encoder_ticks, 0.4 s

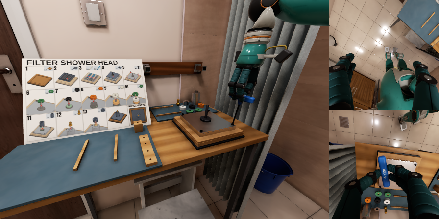R joints -39 71 57 126 89 -99 -57, 201 -518 152, 2 0 -100, 37 93 1, 10, tips 0 -13 145, 12 13 146, -12 15 146. L joints 123 76 -68 115 -54 104 -17, 342 184 389, 0 0 -100, 0 -100 0, 126, tips 0 75 145, 12 -74 147, -12 -74 147. Torso joints 466. Base. Head -52 22. Camera 165 -73 253, 58 -73 -37, -78 -62 0
1604,2853,2695,3480,3058,923,1397,10,0,-13,145,12,13,146,-12,15,146,3444,2908,1279,3355,1434,3231,1852,126,0,75,145,12,-74,147,-12,-74,147,466,0,0,2048,1461,2298

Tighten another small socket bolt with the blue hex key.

1604,2864,2692,3477,3064,925,1972,0,0,6,136,12,1,141,-12,-4,138,3445,2908,1280,3355,1435,3232,1853,126,0,75,145,12,-74,147,-12,-74,147,466,0,0,2048,1462,2297
